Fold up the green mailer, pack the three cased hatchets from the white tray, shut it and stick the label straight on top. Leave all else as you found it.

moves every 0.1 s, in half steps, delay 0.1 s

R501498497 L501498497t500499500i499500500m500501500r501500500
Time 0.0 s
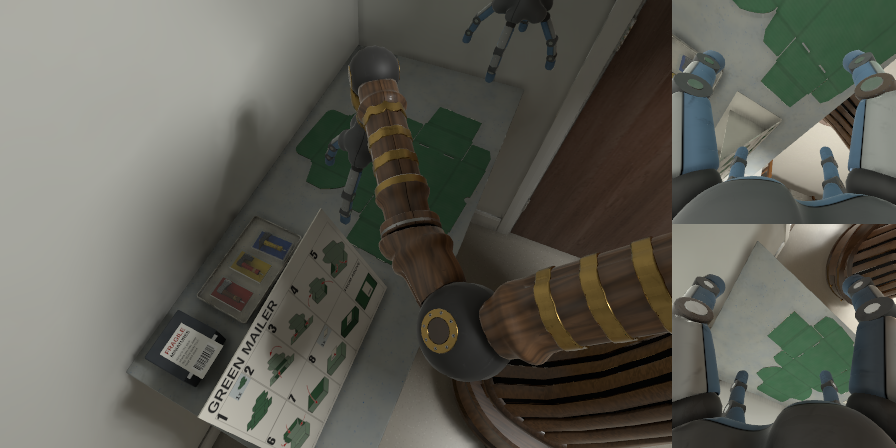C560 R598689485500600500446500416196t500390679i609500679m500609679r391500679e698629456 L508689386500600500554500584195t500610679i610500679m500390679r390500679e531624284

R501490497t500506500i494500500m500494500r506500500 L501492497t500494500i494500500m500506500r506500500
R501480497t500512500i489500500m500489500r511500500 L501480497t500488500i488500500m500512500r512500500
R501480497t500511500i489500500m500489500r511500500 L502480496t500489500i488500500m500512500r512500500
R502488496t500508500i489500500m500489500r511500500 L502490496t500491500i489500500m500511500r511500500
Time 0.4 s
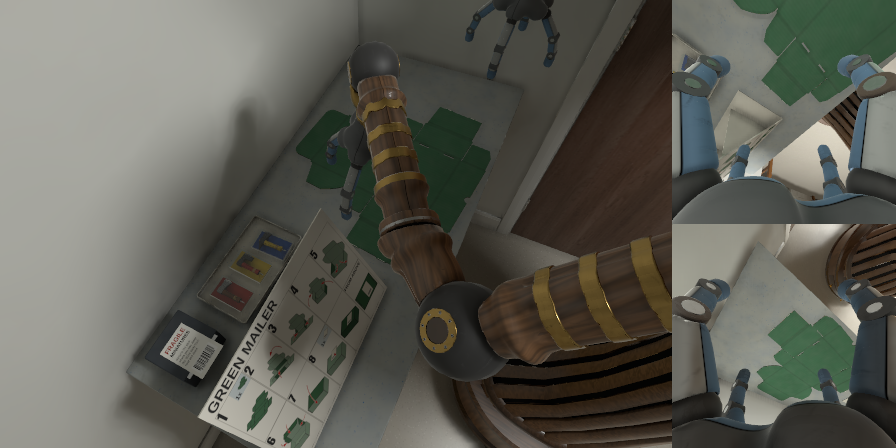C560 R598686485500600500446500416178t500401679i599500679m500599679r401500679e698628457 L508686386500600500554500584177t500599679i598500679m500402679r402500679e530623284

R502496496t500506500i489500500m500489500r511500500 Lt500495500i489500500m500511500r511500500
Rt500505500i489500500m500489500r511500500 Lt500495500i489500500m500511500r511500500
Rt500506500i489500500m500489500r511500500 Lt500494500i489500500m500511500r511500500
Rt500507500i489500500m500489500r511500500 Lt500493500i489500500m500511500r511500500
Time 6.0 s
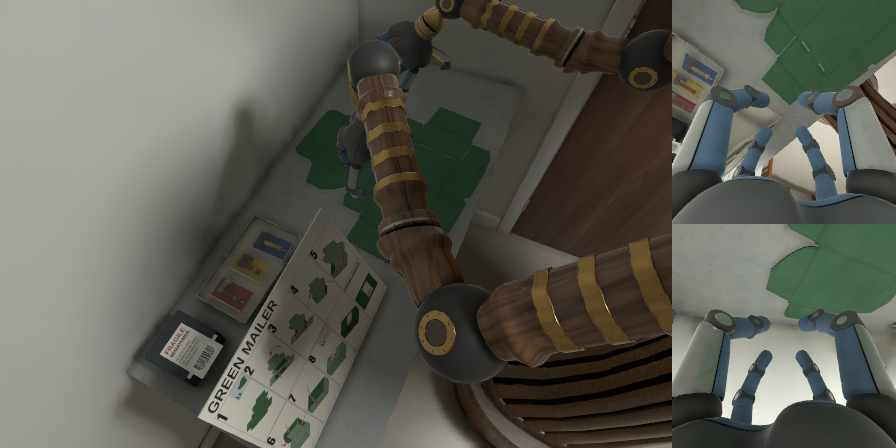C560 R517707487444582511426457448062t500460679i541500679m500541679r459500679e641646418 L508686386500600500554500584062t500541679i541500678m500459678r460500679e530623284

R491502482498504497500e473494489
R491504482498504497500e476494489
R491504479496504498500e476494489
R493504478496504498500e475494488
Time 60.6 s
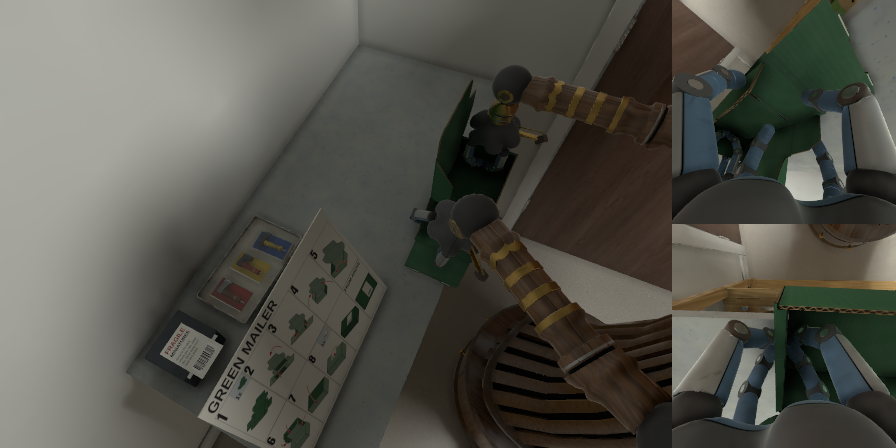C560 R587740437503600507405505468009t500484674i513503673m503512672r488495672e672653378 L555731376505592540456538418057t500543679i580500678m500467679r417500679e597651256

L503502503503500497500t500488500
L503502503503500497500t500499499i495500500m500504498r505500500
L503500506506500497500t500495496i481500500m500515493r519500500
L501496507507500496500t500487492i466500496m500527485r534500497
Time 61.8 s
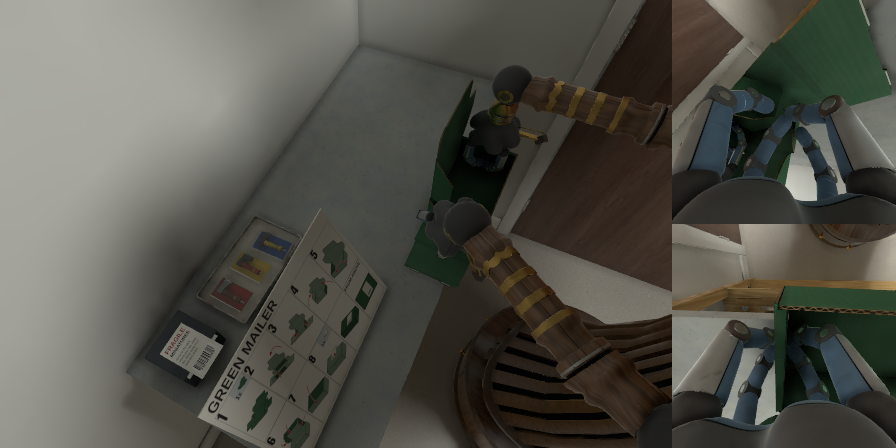C560 R587740437503600507405505468009t500484674i513503673m503512672r488495672e672653378 L556731378510588546459546421000t500516673i537501673m500502667r460501674e598651256

Lt500502504i513499504m500491509r486499503
Lt500490497i490499497m500509497r510500497
Lt500478489i470499490m500527483r531500491
Lt500478487i465499487m500531477r535500488
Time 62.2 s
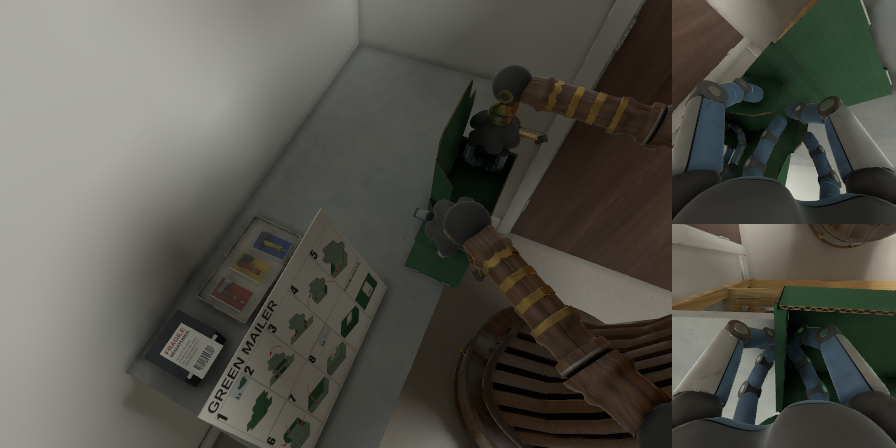C560 R587740437503600507405505468009t500484674i513503673m503512672r488495672e672653378 L556731379510588546459546421000t500514675i549501677m500496673r448500677e597651256

Lt500512505i512499504m500486507r488500504
Lt500519505i498499509m500472506r506499508
Li500499510m500472506r505499509
Li488499504m500479503r518499503
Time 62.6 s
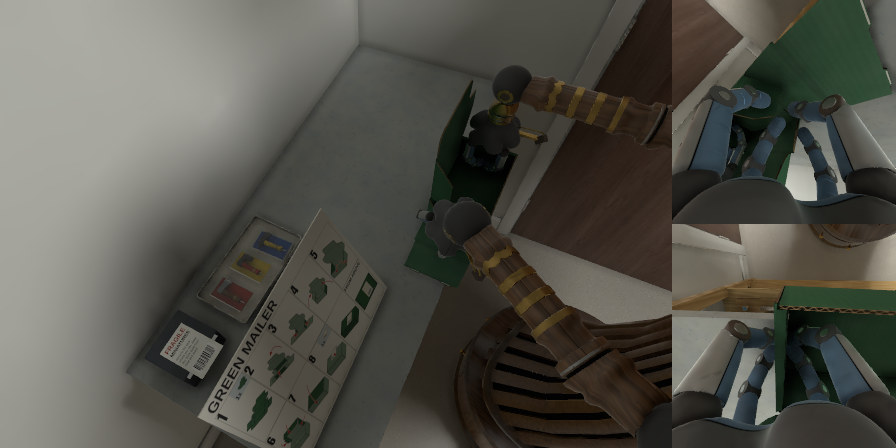C560 R587740437503600507405505468009t500484674i513503673m503512672r488495672e672653378 L555731378510588546459546421030t500529678i536501680m500479677r463500681e597651256

Li490499501m500490502r513499500
Li493499500r509499499
Li494499499r506499498
Lt500499500i496498498
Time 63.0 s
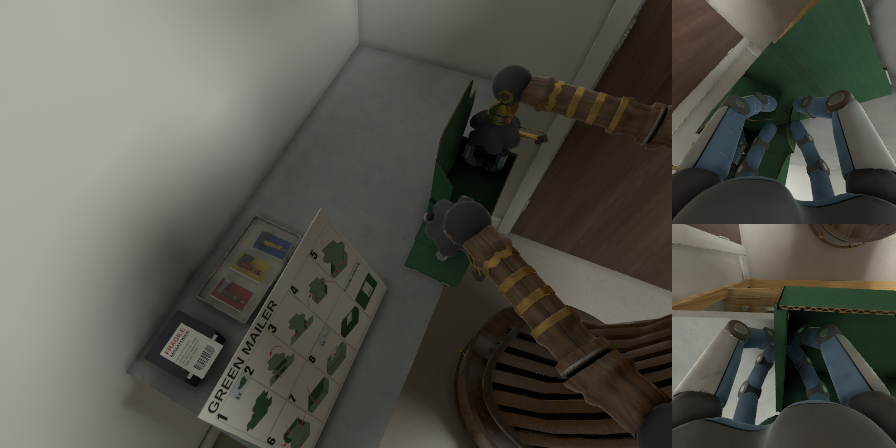C560 R587740437503600507405505468009t500484674i513503673m503512672r488495672e672653378 L556731378510588546459546421043t500531679i528501682m500469679r474500681e597651256

Lm500501500r502499497
Lt500500501i500498497m500499500r499499497
L506496506504500499500t500504500i506499498m500496500r493499498
L510492515507502496500i508499498r491499499
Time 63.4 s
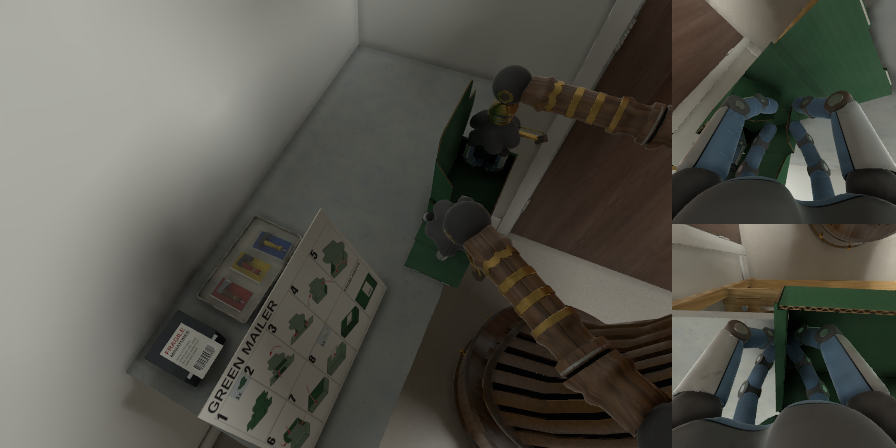C560 R587740437503600507405505468009t500484674i513503673m503512672r488495672e672653378 L556731379510588547459546422042t500531679i526500679m500469679r475500678e597651256

L519488535508504491500i509499500r491499500
L527488555510502490500i507499500r493499500
L536494566508500494500i506498500r495498500
L537500568507498501500i504498500r496498501
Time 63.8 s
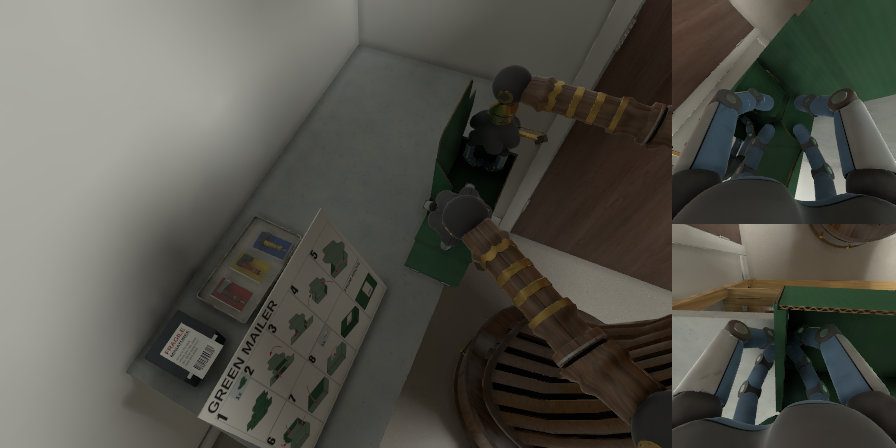C560 R587740437503600507405505468009t500484674i513503673m503512672r488495672e672653378 L560729387516584552461554425050t500535679i535501678m500465679r466501678e597652260

L529510568509492511500i504497501
L522516564510488516500i505496502r496494502
L517512542507492513500r496493502
L507504507501500507500r496492502
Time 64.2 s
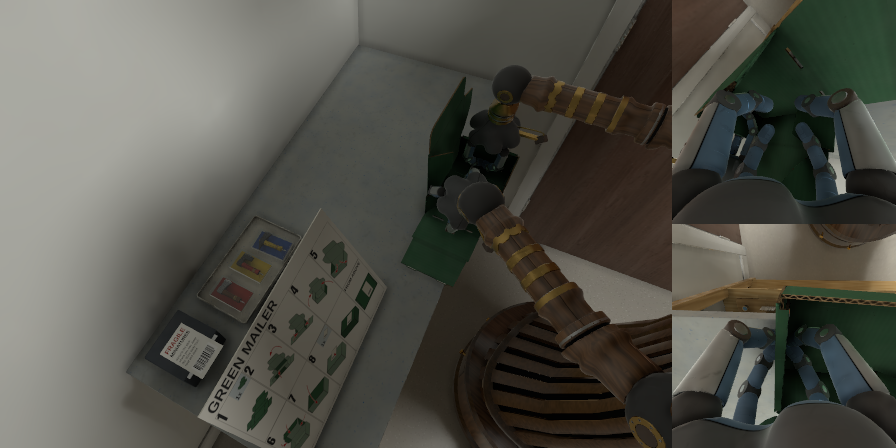C560 R587740438503600507405505468009t500484674i513503673m503512672r488494672e672653378 L564731400507582557462556426050t500535679i533498677m500465679r466504678e598653265

L487494453493504504500i507501503r496492502
L470482408487504504500t500504500i511503503m500496500r492493502e493490439
L470478388486500509500t500510500i517504502m500490500r486497501
L481480391485492513500t500514500i521503500m500486500r486502500
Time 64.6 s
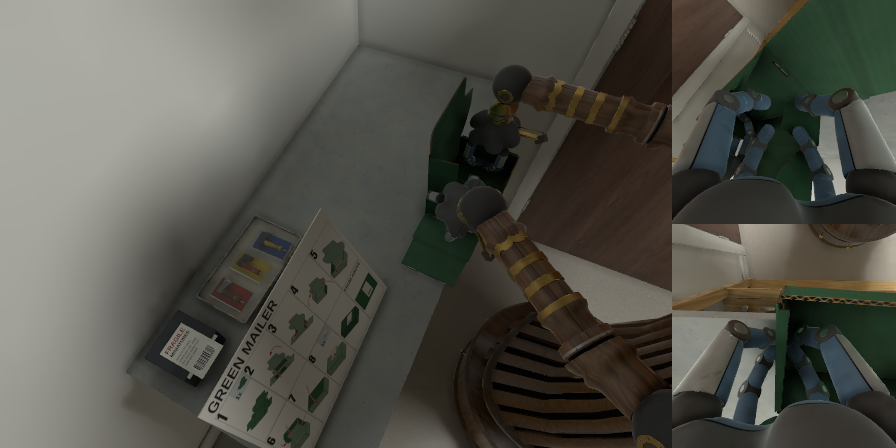C560 R587740438503600507405505468009t500484674i513503673m503512672r488494672e672653378 L560728388506585552460550423054t500537679i539498680m500463679r460496680e598652260

L494480404489476514500i514502499r492504499
L505478418493464513500i502500499r498504499
L512476425494456514500i495500499
L515476428497452514500
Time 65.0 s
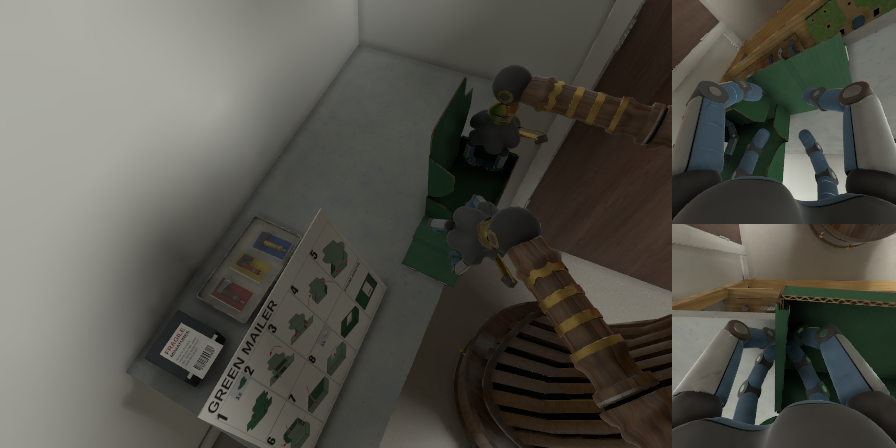C560 R587740437503600507405505468009t500484674i513503673m503512672r488494672e672653378 L559723368488589545472540413078t500549679i554500679m500451679r450499679e601647242

L514476429497450514500
L512476436497454511500
L508484463499472507500
hold
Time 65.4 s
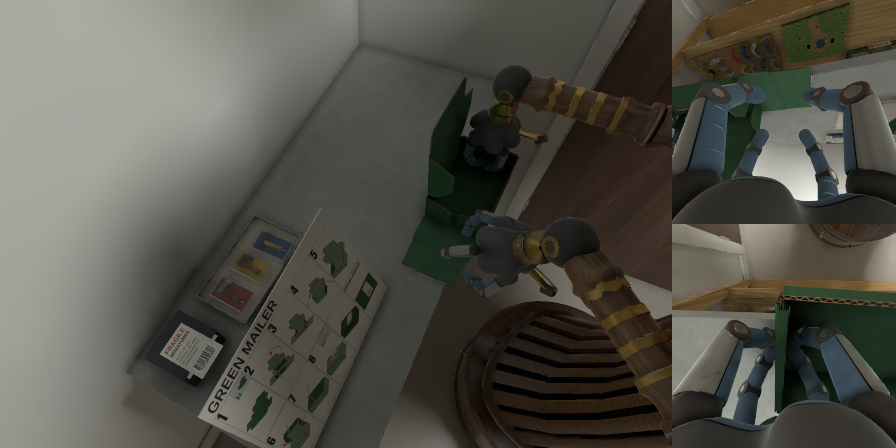C560 R587740437502600507405505468009t500484674i513503673m503512672r488494672e672653378 L561718353466587535501538407079t500549679i550500679m500451679r451500679e616641231

hold
L500502500
hold
hold
hold
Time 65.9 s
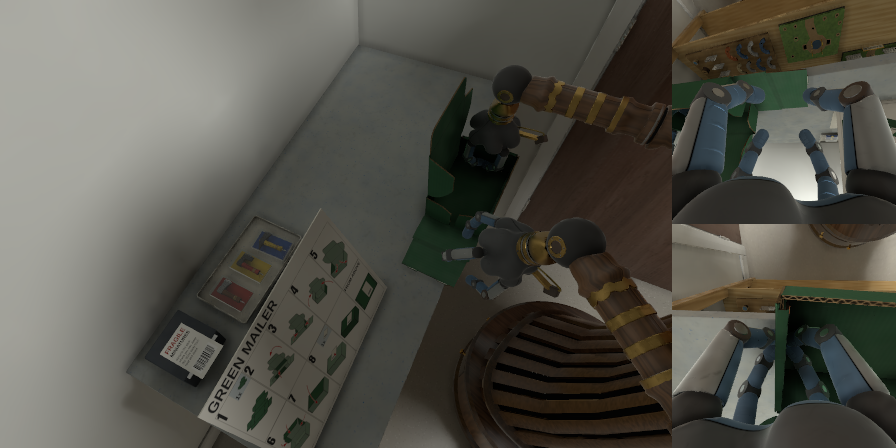C560 R587740437503600507405505468009t500484674i513503673m503512672r488494672e672653378 L561718353465587535501538407079t500549679i550500679m500451679r451500679e616641231

hold
R504510493 L506522486501492507500
R504504493 L511542472506484514500
R506502494500498500500 L514548466507482516500
R506502494500494500500 L515546465507484516500
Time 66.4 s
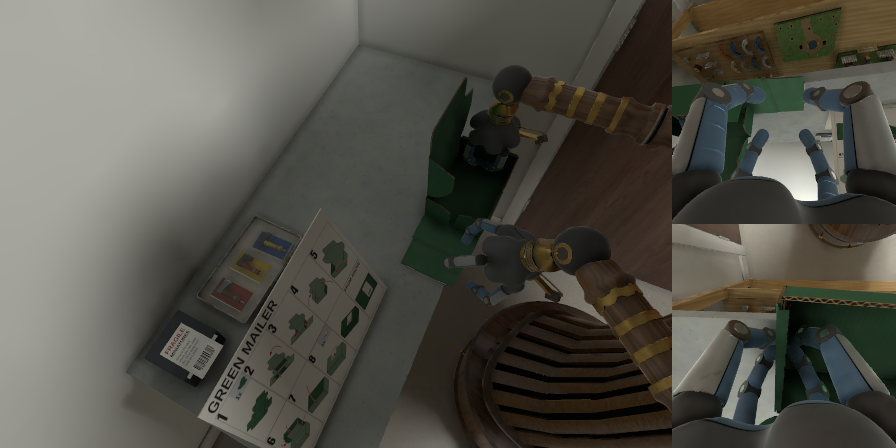C560 R587740437503600507405505468009t500484674i513503673m503512672r488494672e672653378 L561723350459585534504539408079t500549679i550500679m500451679r451500679e620640229

R504502496500494500500 L515548465506482517500
R506504497500494500500 L514548466507482518500
R504510499 L513548467507482516500
R504518499 L515546470506484514500e537496517
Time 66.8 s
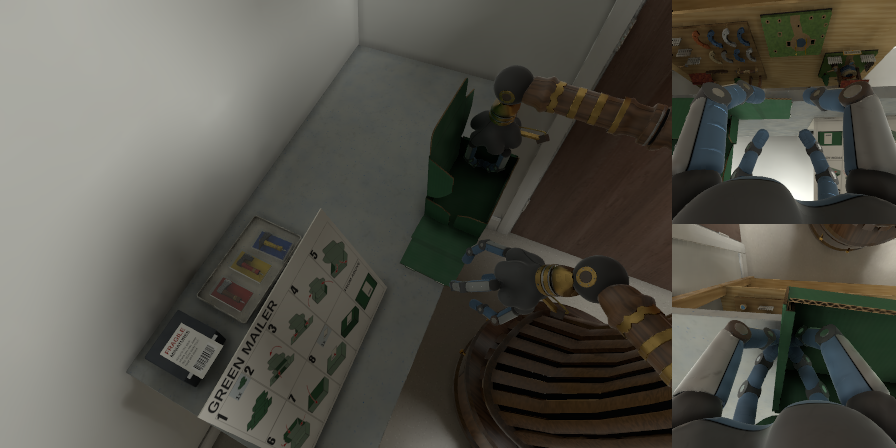C560 R587740437502600507407504464009t500484674i513504673m502513672r488494672e673653377 L564734342443576531512546412079t500549679i550500679m500451679r451500679e633637230

R504520499 L510528482504490510500
hold
hold
hold
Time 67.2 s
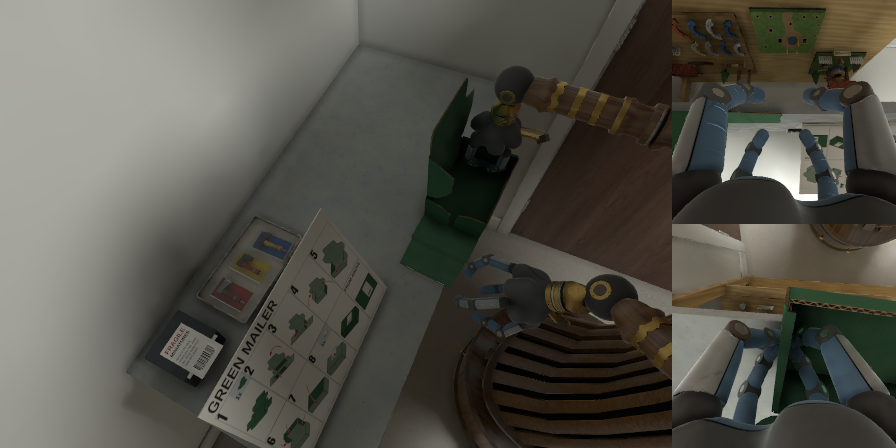C560 R587740437502600507407504464009t500484674i513504673m502512672r488494672e673653378 L565739339437571530515549414079t500549679i550500679m500451679r451500679e636636232

hold
hold
hold
L500500503
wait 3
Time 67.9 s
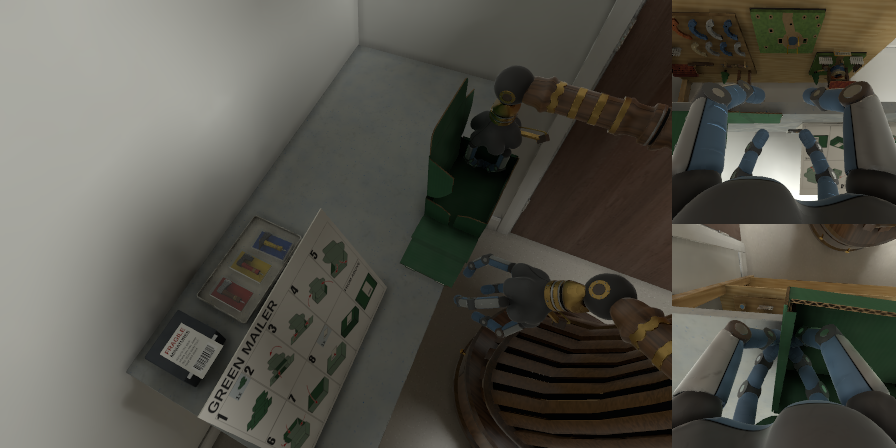C560 R587740437502600507407504464009t500484674i513504673m502512672r488494672e673653378 L565739339437572530515549414079t500549679i550500679m500451679r451500679e635637232

L477470514499506490500
L454442530498512482500
L438444548500512480500
L432462563500508480500
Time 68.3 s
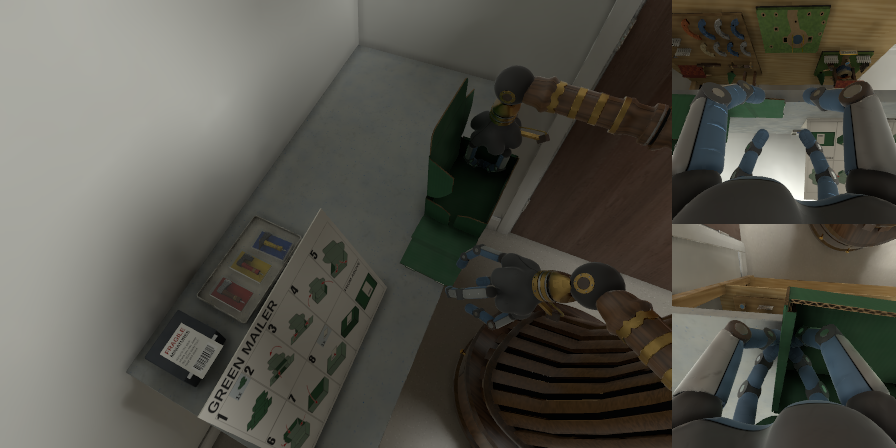C560 R587740437502600507407504464009t500484674i513504673m502512672r488494672e673653378 L557730345447578533514547413079t500549679i550500679m500451679r451500679e627638231

L427478580500504483500
L424490588498502484500
L421496588498502484500
L421498588498502484500
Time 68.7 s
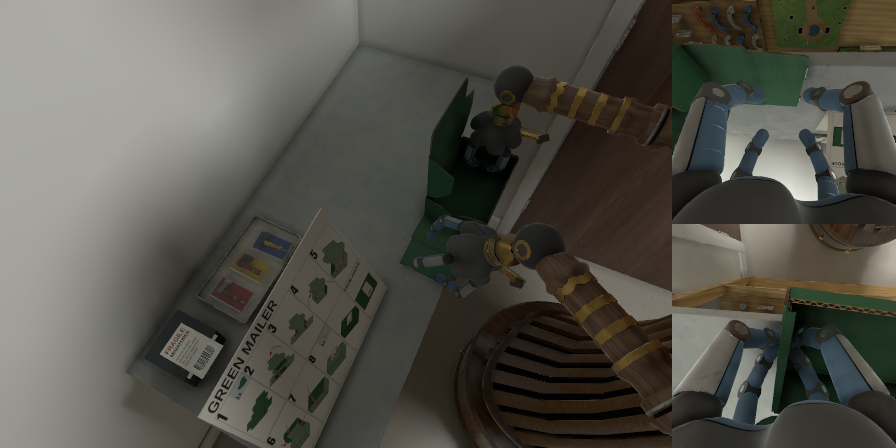C560 R587740437502600507407504464009t500484674i513504673m502512672r488494672e673653378 L543728360456583534517544412079t500549679i550500679m500451679r451500679e617646242

L421498588498500484500
L424498585500500486500
L440510567500500489500
R507518499501500499500 L458526545499500493500
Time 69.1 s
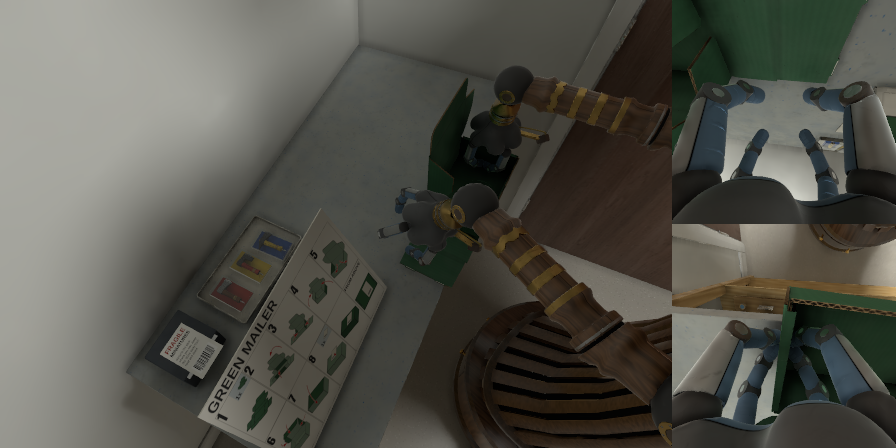C560 R587740437502600507407504464009t500484674i513504673m502512672r488494672e673653378 L526728379466588534521542412079t500549679i550500679m500451679r451500679e606653266

L480538520
L501538499
L520524483500496500500
L531506477500494500500
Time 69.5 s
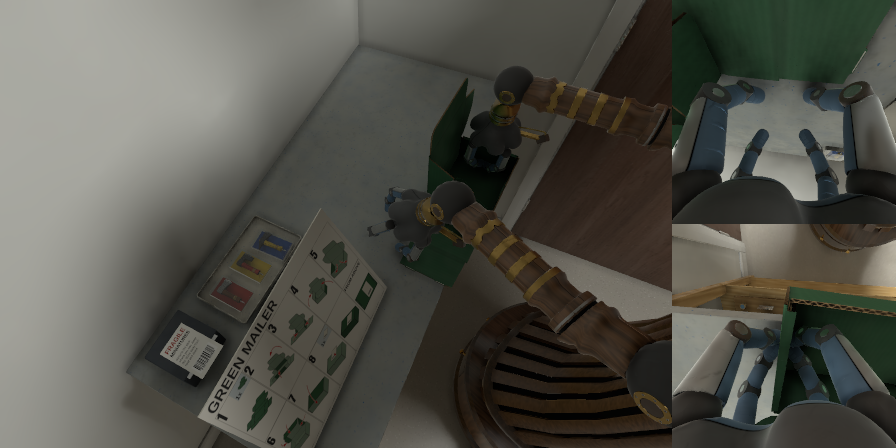C560 R587740437502600507407504463009t500484674i513504673m502512672r488494672e673653377 L523736383468589533523541412077t500547678i550500679m500451679r451500679e602654275

L535504473500492500500
L532498473501492501500t500504501
L524470481501494501500
L515446484t500505502
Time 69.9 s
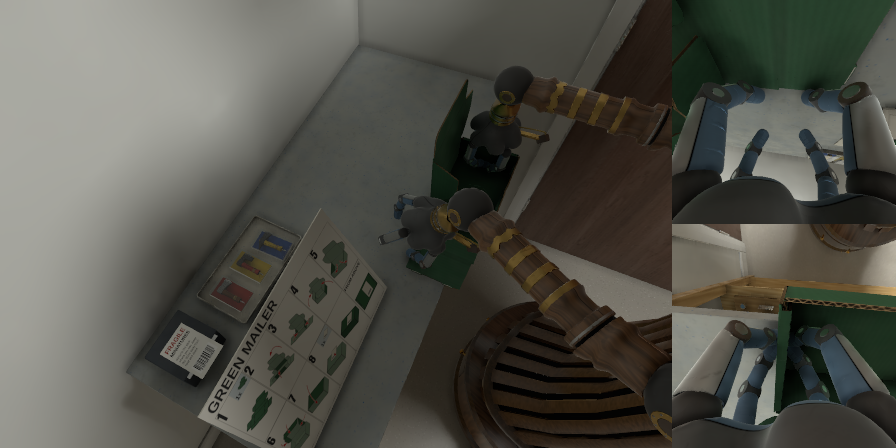C560 R587740437502600507407504463009t500484674i513503673m503512672r488494672e673653377 L529735378466589532527541413077t500547678i550500679m500451679r451500679e605653269

L537456463499498507500t500501501e515490442
L566482433499498513500t500499500
L583496416500498517500
L587500412500498517500
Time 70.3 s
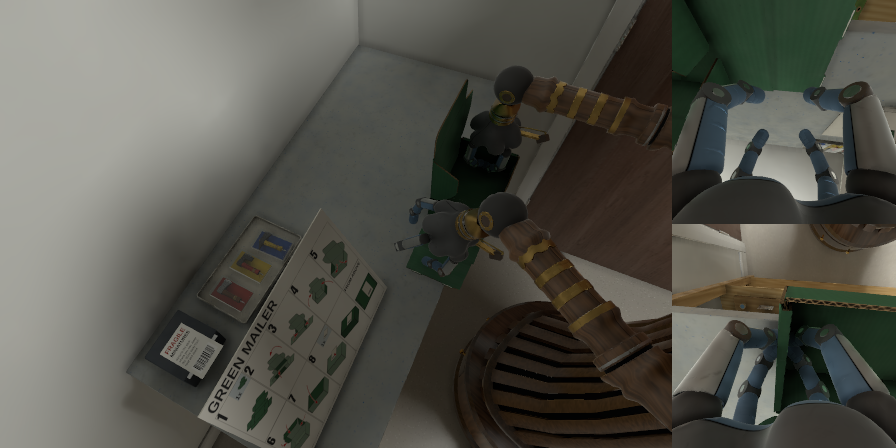C560 R587740437502600507407504463009t500484674i513503673m503512672r488494672e673653377 L541728365459586530525543413079t500550679i550500679m500451679r451500679e612649250

L589502410502500516500
L586504413502500516500
L580512419500498517500
L570524429500498520500
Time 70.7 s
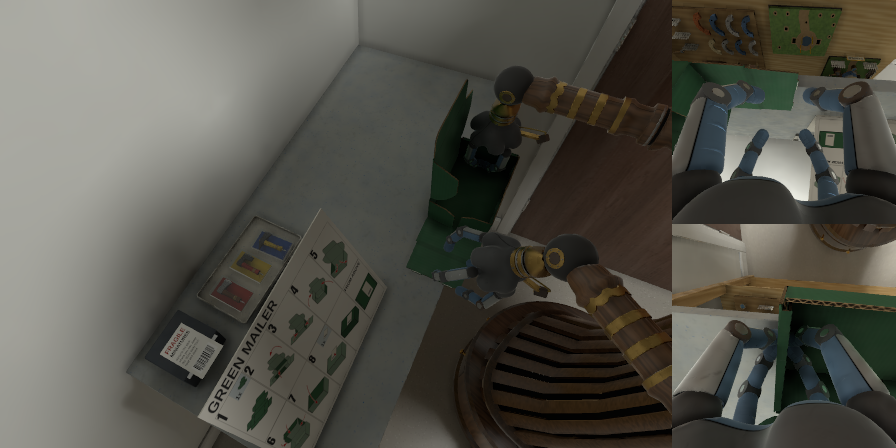C560 R587740437502600507407504463009t500484674i513503673m503512672r488494672e673653378 L557728348450581531521546414079t500549679i550500679m500451679r451500679e620642234

L548548449500498523500e541478479
L528562469500500523500
L514544486500500514500
hold
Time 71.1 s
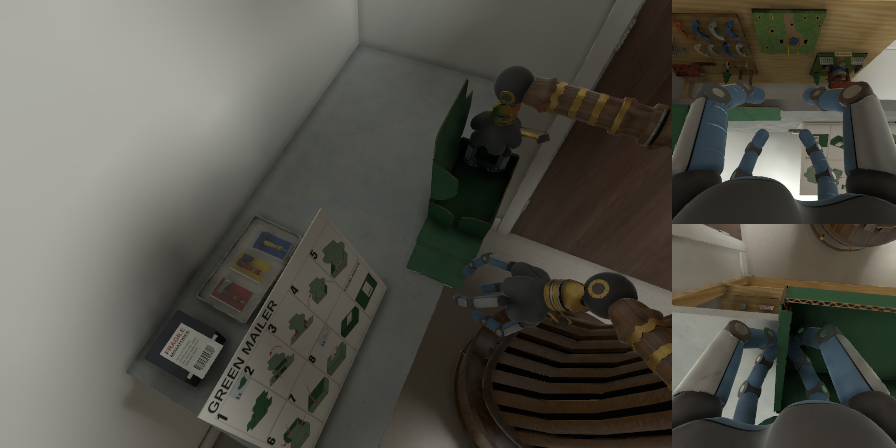C560 R587740437502600507407504463009t500484674i513503673m503513672r488494672e673653378 L565738338438572530514549414079t500550679i550500679m500451679r451500679e630637229

hold
hold
L465506513500502503500
L431510527501504507500
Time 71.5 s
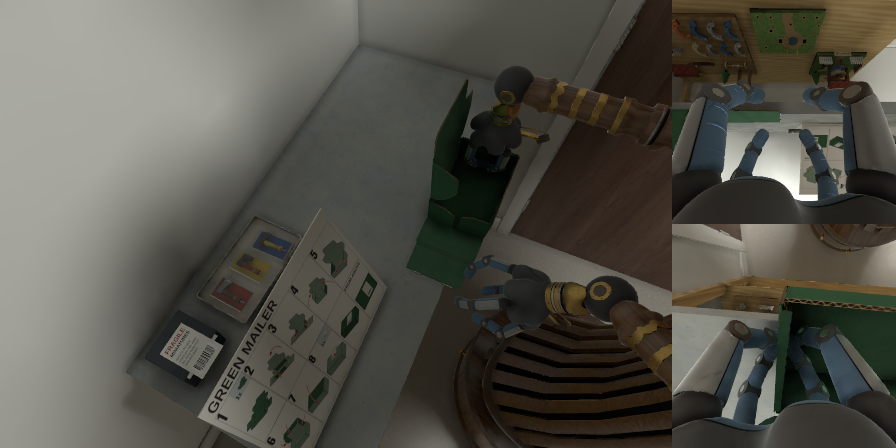C560 R587740437502600507407504463009t500484674i513504673m503513672r488494672e673653378 L565739338437571530514549414079t500550679i550500679m500451679r451500679e630637229

L427498532503504506500
L441478526503502503500
L468448516506498500500
L493424507510496496500
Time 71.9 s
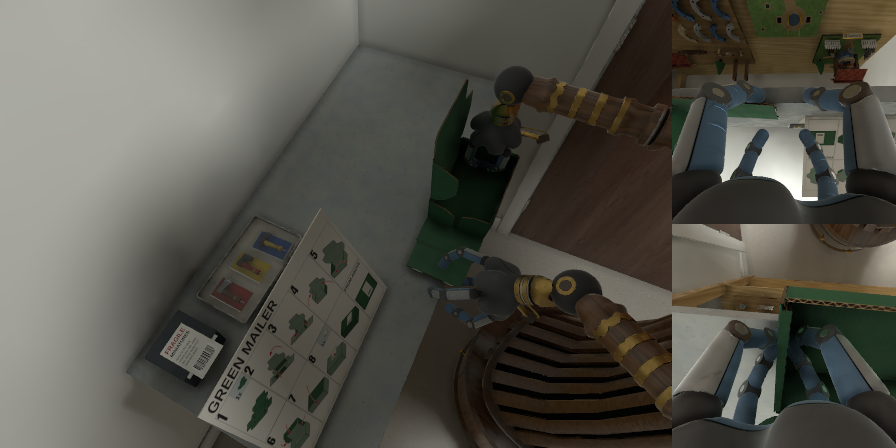C560 R587740437502600507407504463009t500484674i513503673m503512672r488494672e673653378 L550736344435568533511551415079t500550679i550501679m500451679r451500679e626641234

L509422508521492487500i499499500
L511432514532488479500
L510448518535488470500e493482468
L511462523534490463500i499498500e473488468
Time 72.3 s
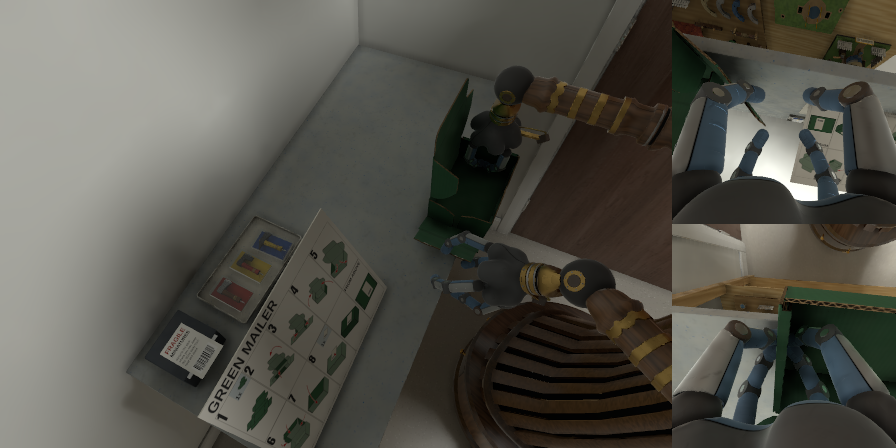C560 R587740437502600507407504463009t500484674i513504673m502513672r488494672e673653378 L551721347441570541524563426079t500549679i550501679m500451679r451500679e628637228

L510472530529496459500e449494472
R506518497 L509482531522504457500e425498476
L509492537515510456500i499497500e405504485
L510504541511514458500e395508498
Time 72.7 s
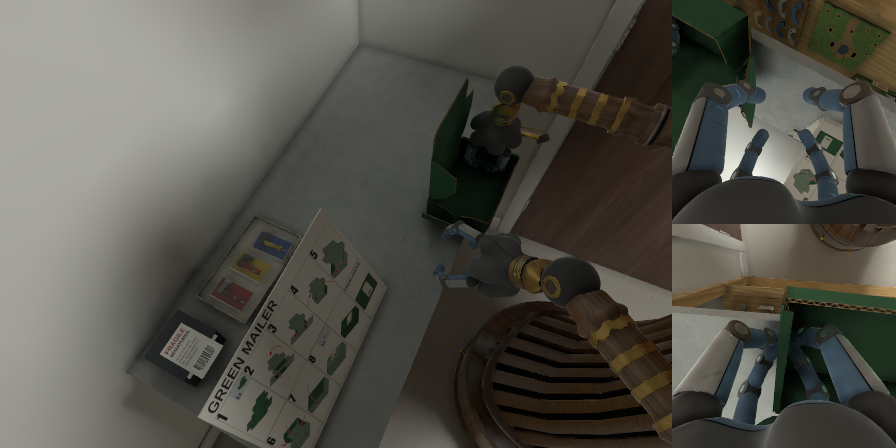C560 R587740437502600507407504463009t500484674i513504673m502512672r488494672e673653378 L554716353464575555545566440079t500549679i549501679m500451679r451500679e617635222

L512510545507518459500e401514515
L512516548501522462500e422522536
L512518554500526466500i501499501e431528553
L512516562498534479500
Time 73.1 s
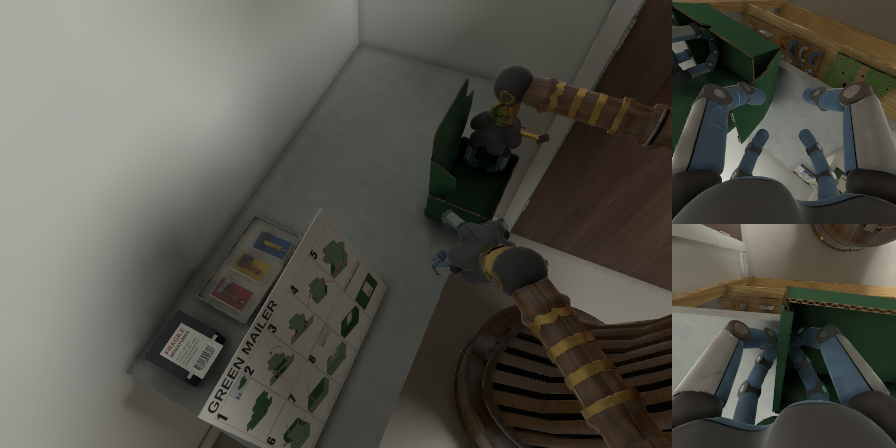C560 R587740437502600507407504463009t500484674i513504673m502512672r488494672e673653378 L558719365499579561554551433079t500549679i548499679m500451679r451500679e594640227

L512514568499540490500
L513514566500536492500
L516516561501526490500
L523522556496512496500i505498501
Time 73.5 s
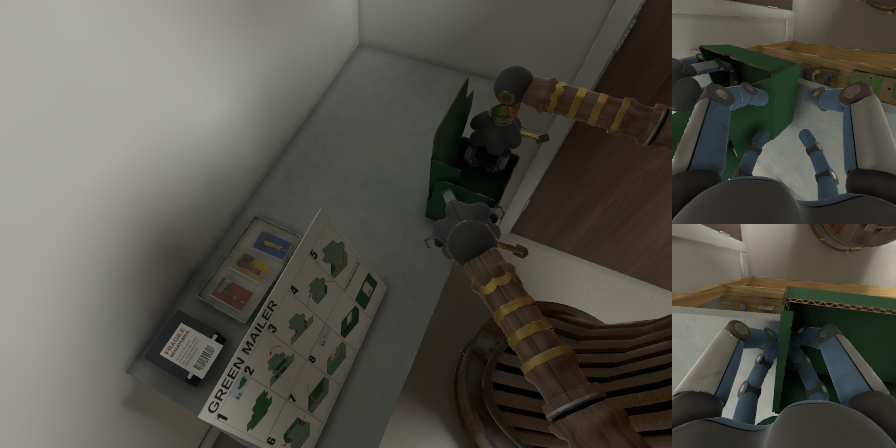C560 R587740437502600507407505463009t500484674i513504673m502512672r488494672e673653378 L561722378522578559539548421079t500549679i542503677m500451678r451500679e583645243

L529530556484502504500i509495503
L526534548468500516500i512494504
L517536534453498524500t500496500i503497503m500502500r503500500
L506534514448498527500t500491500i491502500m500508500r509500500
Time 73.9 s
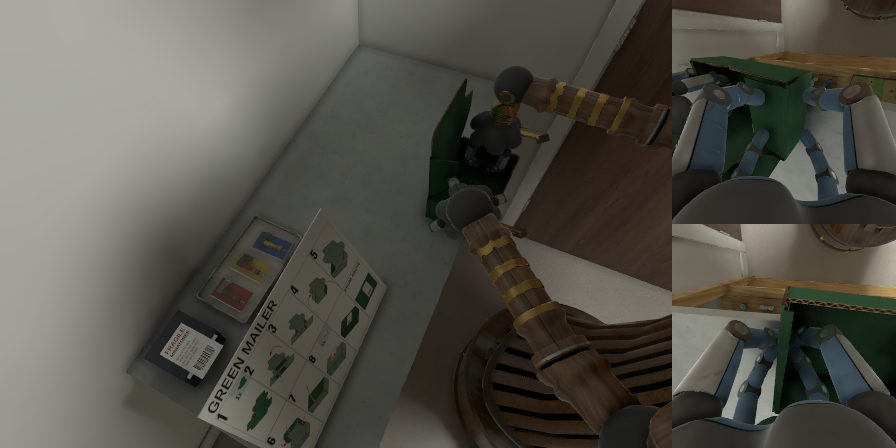C560 R587740437502600507407504463009t500484674i513504673m502512672r488494672e673653378 L565727386520587545534537414079t500549679i550497679m500451679r451500679e585650255

L496536501445498527500t500487499i487503499m500503500r512500500
L491538497445498524500t500487500i500502499m499498500r512500500
L491532494448500522500t500495500r505500500
L494518494466500514500t500496500r505500500
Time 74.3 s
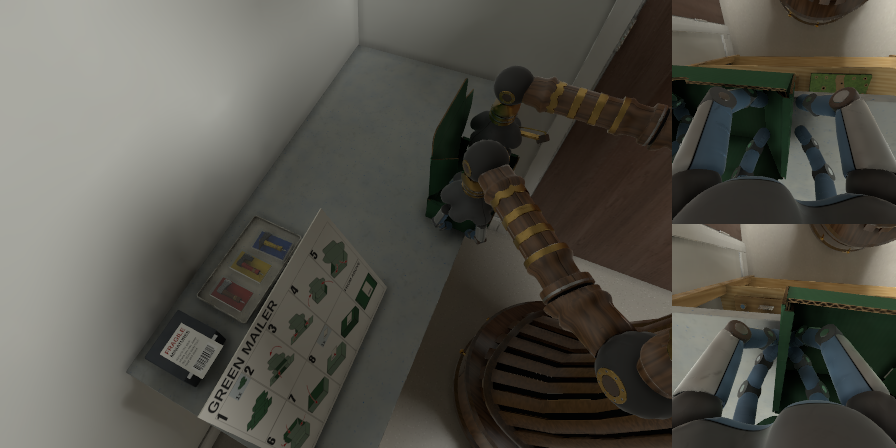C560 R587740437502600507407504463009t500484674i513504673m502512672r488494672e673653377 L564736386503600505530504405063t500534679i545498679m501452679r464500679e595654285

Lt500495500r505500500
Lr505500500
Lt500495500m499500500r505500500
Lt500495500m499500500r505500500
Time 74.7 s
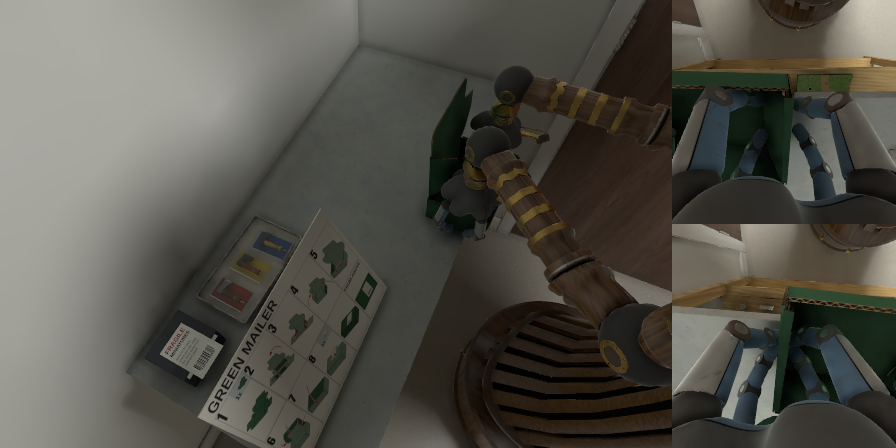C560 R587740437502600507407504463009t500484674i513504673m502512672r488494672e673653377 L564736386501600500530500405060t500530679i546498678m501450679r468500679e597654288

Lt500495500r505500500
Lt500495500r505500500
Lt500495500r505500500
Lt500495500r506500500
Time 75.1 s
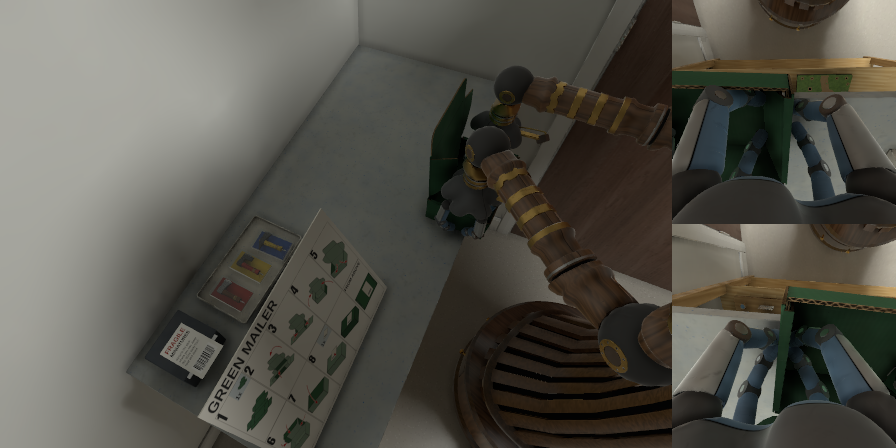C560 R587740437502600507407504463009t500484674i513504673m502512672r488494672e673653377 L564736386501600500530499405054t500524679i546498678m501450679r474500679e597654288

Lt500499500r506500500
Lr506500499
Lr506500499
Lt500493497i492502498m499508498r508500496
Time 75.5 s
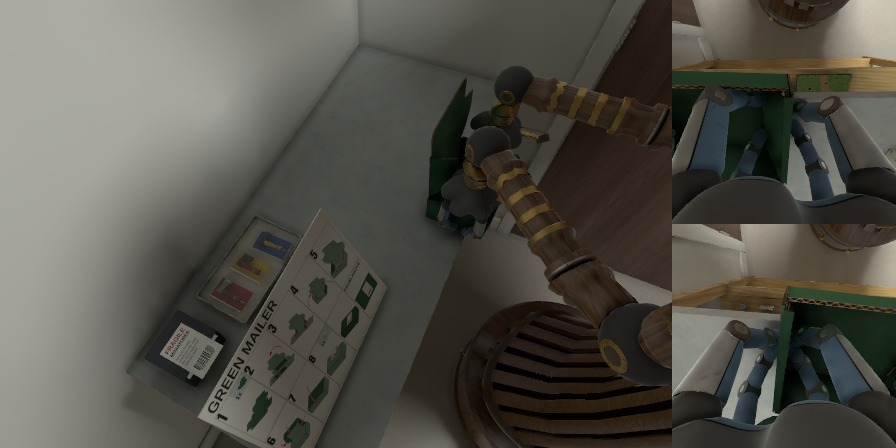C560 R587740437502600507407504463009t500484674i513504673m502512672r488494672e673653377 L564736386501600499530499405053t500523679i546498678m502450679r479500679e597654289

Lt500483491i477502492m498523492r522500487
Lt500475485i465502484m499536485r533500477
L499504499t500477485i469502485m499531486r532499477
L499514501i474504487m496525489r527496480
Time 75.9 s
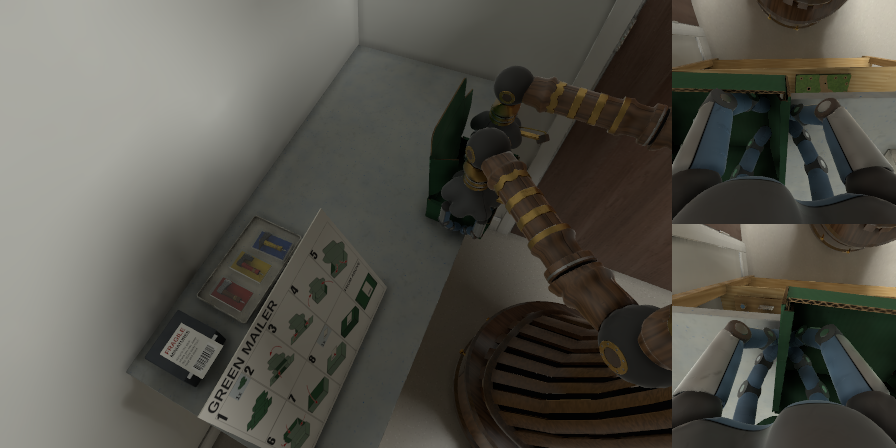C560 R587740437502600507407504463009t500484674i513504673m502512672r488494672e673653377 L563737385500600499530499405023t500513675i528496672m504470672r490502674e597654288

L500524506i484506492m494513494r525498481
L503524508t500486490i490503495m497508496
L504528507
L503526506
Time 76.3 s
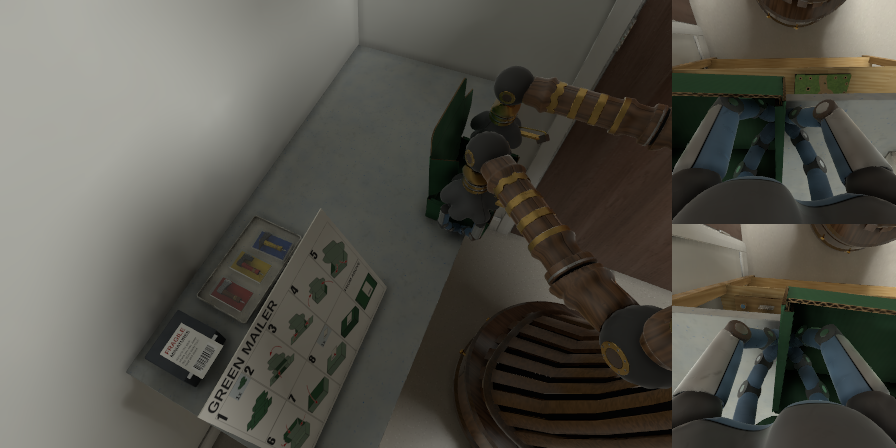C560 R587740437502600507407504463009t500484674i513504673m502512672r488494672e673653378 L563740385500600499530499405012t500510673i520496668m504479668r491500672e597654288

hold
Lm496506498
hold
R503518497 L501516507
R500512500 L499510510
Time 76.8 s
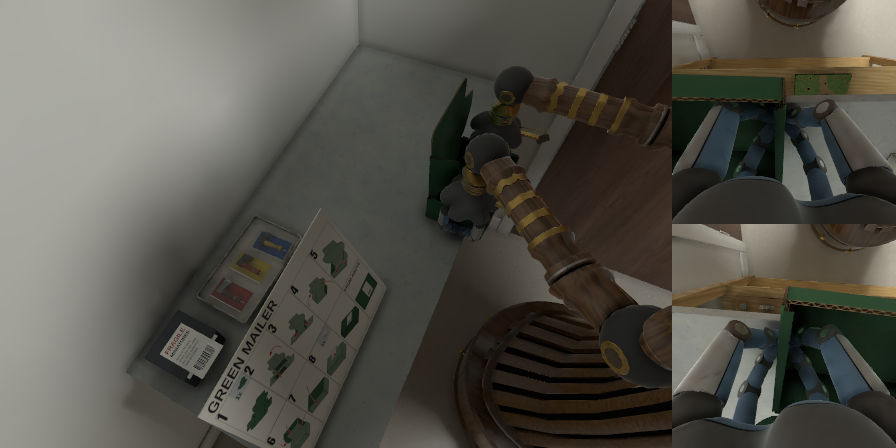C560 R587740437502600507407504463009t500484674i513504673m502512672r488494672e672653378 L563740385499600499530499405011t500510673i519496668m504479668r491501672e597654289

R489508506 L489504514500498500500
R466508517500498500500 L468504524
R446508523500496500500 L452504529500496500500
R438508526 L446504531
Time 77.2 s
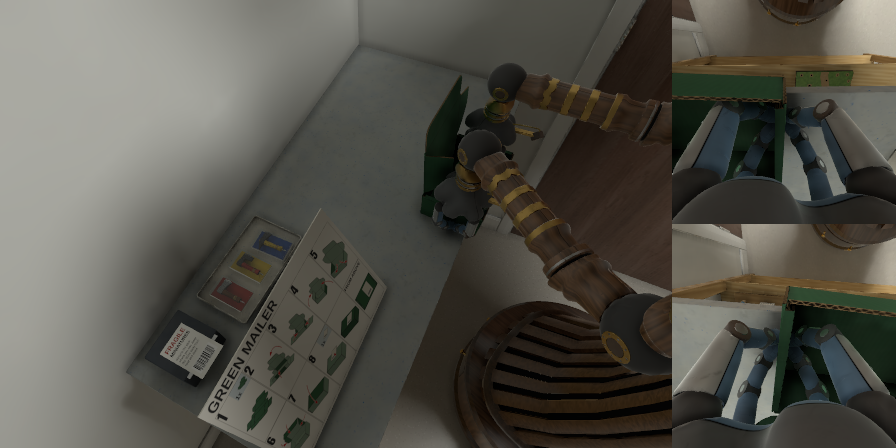C560 R583740440502600507407505463009t500484674i513503673m502512672r488494672e670653380 L559740388500600499531499405011t500510673i520496668m504479668r491500672e598654292

R437508524500496500500 L445504530501496501500
R438508523 L444504529500496503500e515486571
R441508520500498500500 L446506529500496503500
R456508516501498501500 L462508521
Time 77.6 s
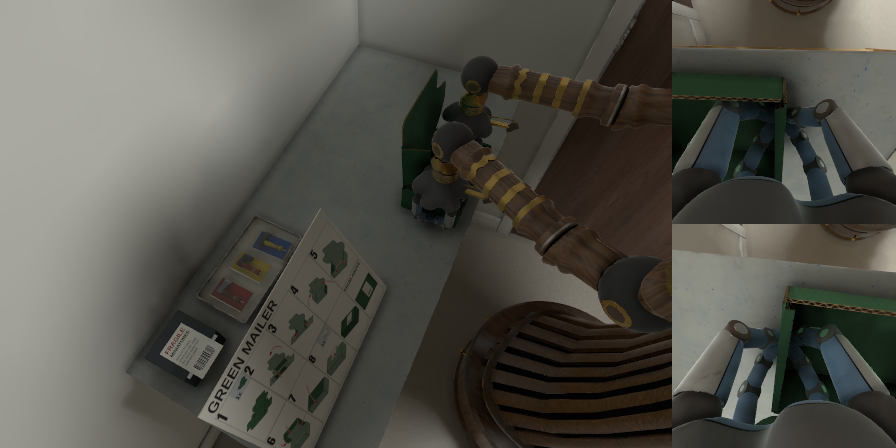C560 R568740447503600507408505460009t500484674i513503673m502512671r488493672e654647391 L546740394500600499534499406011t500510673i520496668m504479668r491500672e601651309

R472506506501498501500t500513493i483498489m498484490r516504490 L475512514
R487506499t500504498i495499497m499495497r505502497 L487514507
R493506496t500499500i501500500m500501500r499500500 L494516503
R497506494m500502500
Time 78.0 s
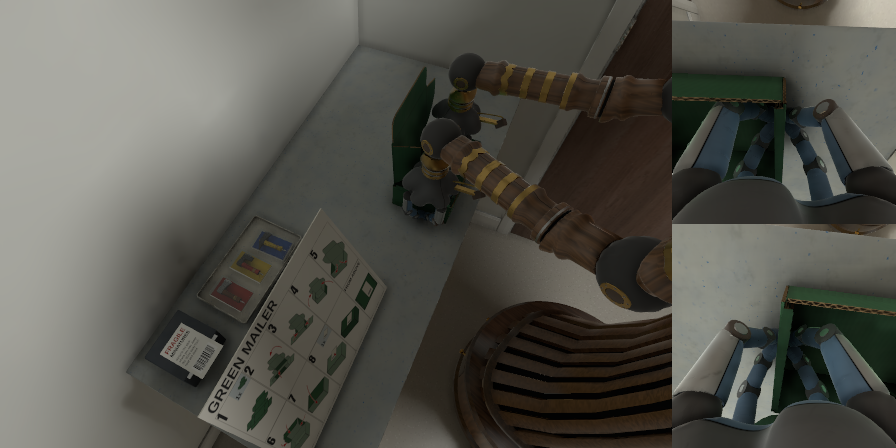C560 R564740449502600507409505460011t500482675i514502673m502513672r487492672e650645393 L543740396499600500534500406011t500510673i519496668m504480668r491501672e601650312

R497504494t500499499i502501500m500502500r499501500 L496516501500498500500
R497502494t500499499i502501500m501502500r498502500
R500490494499502501500t500494500i509500501m500508502r491504502 L497516500
R503452494492512503500t500483502i518499503m499518504r479505504
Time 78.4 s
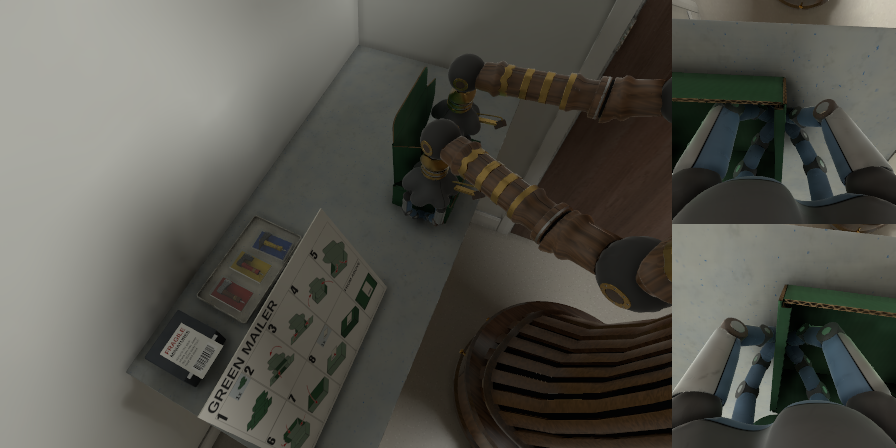C560 R564740449502600507409505460017t500479675i516503673m502515672r484491672e650645393 L543740396500600500535500406011t500510673i519496668m505480668r491501672e601650312

R503414494486518506500t500475502i524498504m499524505r469506505
R503398497490512504500t500473502i525498504m499526504r466508503
R507404504i522498503m499523503r477505503
R519428527494502506500t500492501r490502501
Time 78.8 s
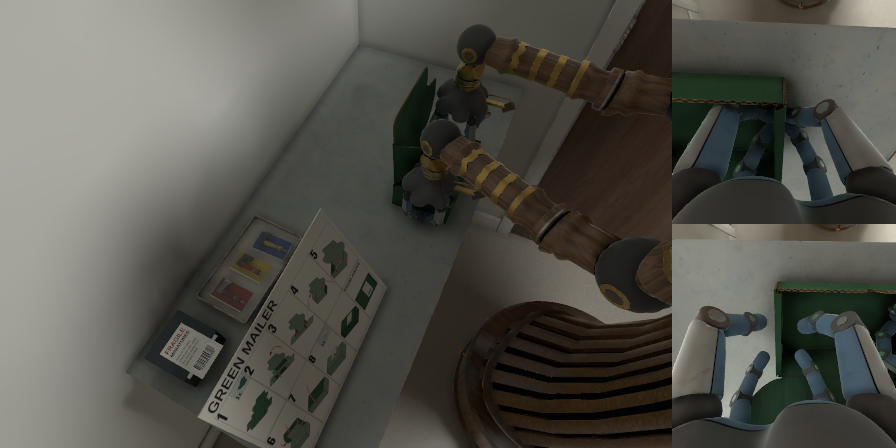C560 R564722447499600501405499468072t500450678i542501678m501542678r451499678e653647392 L543741396500600500535500406011t500510673i519496668m505480668r491500672e601650312

R531452548492502511500i508499501m500509501r499500501
R536464558492500514500
R534468562492500514500i502500500m500502500
R530476566492502514500
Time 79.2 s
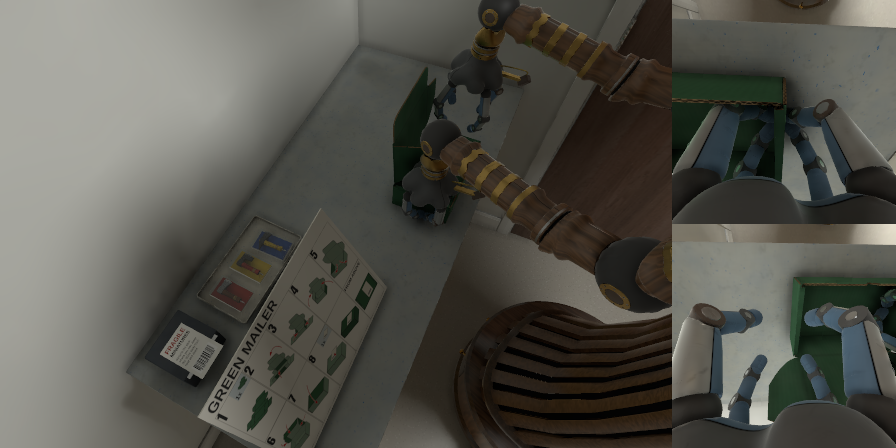C560 R570711457490599496406489468088t500446679i553500679m500553679r446500679e657647393 L543741396500600500535500406011t500510673i519496668m505480668r491500672e601650312

R524486569493502513500
R520492571493502513500
R517496565493502513500
R510496538496500507500
